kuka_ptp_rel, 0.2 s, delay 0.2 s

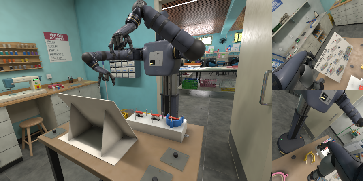R joints 94 50 -97 91 130 -85 -90, 470 -204 251, 1 1 -100, -61 79 0, 92, tips 15 -7 124, 23 101 126, 6 101 125, -10 40 66, -21 39 59. L joints 85 27 -48 97 62 -102 35, 572 101 440, 0 0 -100, -94 34 0, 41, tips 15 -8 117, 15 -85 119, 6 -43 74, -10 -40 66, -21 -39 59. Torso joints 809. Base. Camera 994 553 415, -72 -65 -25, -65 75 -7

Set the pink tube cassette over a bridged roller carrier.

R: PTP_REL {A1 -1.50, A2 1.09, A3 -2.31, A4 0.73, A5 -2.32, A6 -1.58, A7 -8.55}
R: GRIP(92.1)
L: PTP_REL {A1 -0.15, A2 0.13, A3 0.02, A4 0.21, A5 -0.01, A6 0.05, A7 0.04}
L: GRIP(41.5)
SET_torso({t1 1.0})
